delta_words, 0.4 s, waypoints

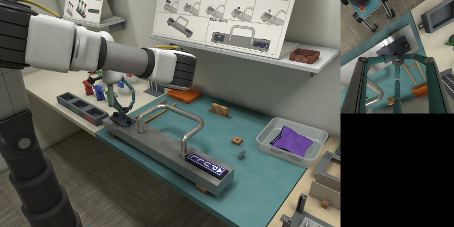R -235 555 965, 10 99 11, 22 -13 97, 31, tips 0 -21 199, 20 11 199, -18 11 199. Base. Camera 672, -4 52 85, 100 8 0

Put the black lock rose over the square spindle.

R left 5 down 4 near 6 tipaway 2 tipright 2 close 15t500510497i482491494m515493495 B500500500
